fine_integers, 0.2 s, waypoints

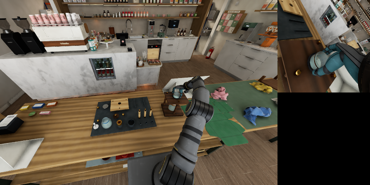R 572 -280 1018, -2 -1 -100, 92 39 -2, 64, tips 14 1 105, 20 78 105, 5 77 106. Base. Head -9 41. Camera 23 145 1571, 74 -11 -66, -15 -99 0
57230,-28015,101781,-17263,-26147,292,6419,1370,72,10459,2007,7759,10535,526,7743,10553,0,0,0,-1504,7212

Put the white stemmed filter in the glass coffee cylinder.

57243,-28012,101806,-17264,-26147,290,6644,1295,-71,10449,2002,7889,10526,520,7923,10544,2,17,0,-1483,7209
